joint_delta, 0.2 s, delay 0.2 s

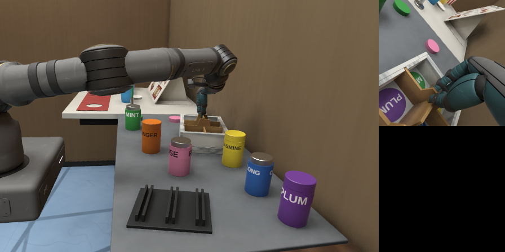R joints 22 76 84 56 -40 68 -62, 583 201 81, 4 9 -100, 2 100 9, 0, tips 13 32 104, 18 46 105, 3 43 106. Torso joints 475. Base. Camera 333 -606 293, 24 93 -29, 97 -23 7

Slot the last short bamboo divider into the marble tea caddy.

R493491502489504510504512t500493500i500507499m500509499 B500500500
